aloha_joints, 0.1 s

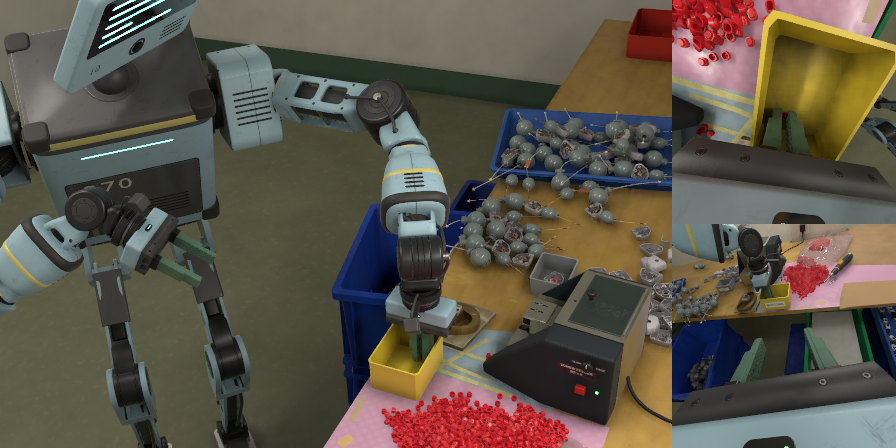R joints 88 21 -58 127 -139 69 31, 468 68 210, 47 73 -49, 84 -54 -1, 55. L joints -48 137 52 67 111 -65 -28, 614 404 20, 0 -1 -100, -71 -70 0, 8. Torso joints 340. Camera 1699 -27 1075, -80 22 -55, 31 95 -7
[-0.843, 2.390, 0.910, 1.174, 1.930, -1.129, -0.495, 0.07, 1.530, 0.375, -1.005, 2.221, -2.426, 1.212, 0.544, 0.50, 0.340]

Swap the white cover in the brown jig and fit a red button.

[-0.815, 2.382, 0.910, 1.190, 1.931, -1.151, -0.490, 0.05, 1.529, 0.375, -1.005, 2.223, -2.426, 1.213, 0.544, 0.50, 0.340]
